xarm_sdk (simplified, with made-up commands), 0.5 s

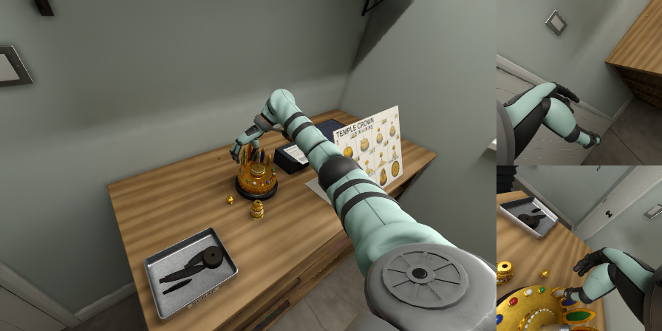R 567 -379 162, 1 7 -100, 26 96 7, 34, tips 13 17 105, 20 63 106, 5 63 106. L 437 326 338, 0 0 -100, -99 17 0, 46, tips 13 1 104, 13 -80 105, 5 -37 62. Base. Head -35 35. Camera 115 -50 592, 61 -47 -63, -57 -82 6
right.set_servo_cartesian([566.6, -379.3, 162.5, 176.2, -0.6, 164.8])
right.set_gripper_position(357)
right.move_thumb(12.7, 16.5, 104.7)
right.move_index(19.7, 62.8, 105.6)
right.move_middle(5.5, 63.2, 105.7)
left.set_servo_cartesian([437.2, 326.2, 338.5, -179.9, 0.0, -99.6])
left.set_gripper_position(488)
left.move_thumb(12.6, 0.7, 104.0)
left.move_index(12.7, -79.6, 105.0)
left.move_middle(5.0, -36.8, 62.2)
base.move(0.0, 0.0, 0.0)
head.move(-35.1, 35.0)

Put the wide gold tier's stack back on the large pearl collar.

right.set_servo_cartesian([475.8, -366.0, 105.0, 179.2, -0.6, 152.4])
right.set_gripper_position(667)
right.move_thumb(12.7, 1.5, 104.7)
right.move_index(19.7, 77.8, 105.6)
right.move_middle(5.5, 76.6, 105.3)
left.set_servo_cartesian([436.4, 325.1, 339.0, -179.9, 0.0, -99.6])
left.set_gripper_position(492)
left.move_thumb(12.5, 0.8, 104.0)
left.move_index(12.6, -79.7, 105.0)
left.move_middle(5.1, -36.9, 61.9)
base.move(0.0, 0.2, 0.0)
